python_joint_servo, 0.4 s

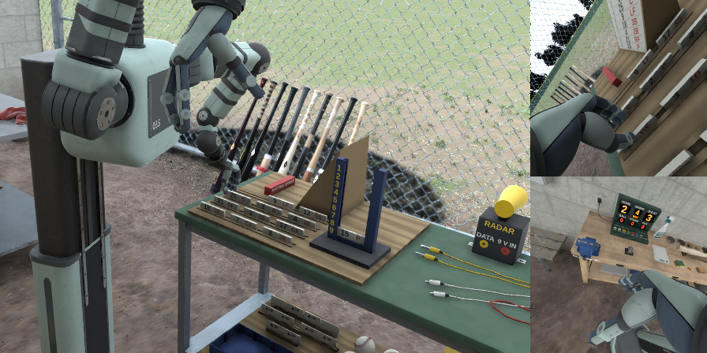R joints 170 -14 -36 99 15 -68 101, 398 -424 601, 48 -6 -88, -70 -63 -33, 81, tips 13 -10 103, 18 89 104, 3 90 105, -11 90 102. L joints 97 65 -36 121 -47 58 -23, 122 512 78, 0 -1 -100, -38 -93 1, 24, tips 12 -21 104, 18 -58 105, 3 -57 106, -11 -59 102. Torso joints 821. Base. Camera 599 -1021 766, -22 90 -37, 96 26 7
right.servo_j([2.964, -0.238, -0.625, 1.720, 0.259, -1.188, 1.764])
right.gripper.move(0.081)
right.move_thumb(0.013, -0.010, 0.103)
right.move_index(0.018, 0.089, 0.104)
right.move_middle(0.003, 0.090, 0.105)
right.move_ring(-0.011, 0.090, 0.102)
left.servo_j([1.697, 1.128, -0.624, 2.106, -0.815, 1.018, -0.398])
left.gripper.move(0.024)
left.move_thumb(0.012, -0.021, 0.104)
left.move_index(0.018, -0.058, 0.105)
left.move_middle(0.003, -0.057, 0.106)
left.move_ring(-0.011, -0.059, 0.102)
torso.move(0.821)
base.move(0.000, 0.000, 0.000)

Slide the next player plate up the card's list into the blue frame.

right.servo_j([2.960, -0.236, -0.625, 1.717, 0.259, -1.187, 1.764])
left.servo_j([1.624, 1.235, -0.497, 2.035, -0.784, 1.005, -0.464])
left.move_thumb(0.012, -0.020, 0.104)
